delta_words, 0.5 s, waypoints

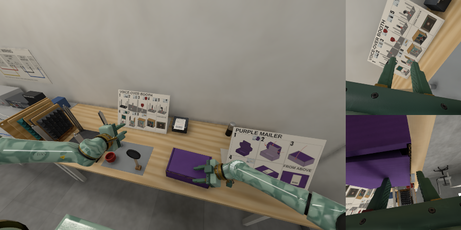R 119 636 265, -72 66 19, -21 5 -98, 50. L -252 451 413, 18 41 90, 13 89 -43, 30. Base. Camera 732, 0 66 76, 100 0 0

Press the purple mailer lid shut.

R down 11 tipaway 0 close 1 L left 7 up 2 away 4 cw 1 tipleft 3 B500500500
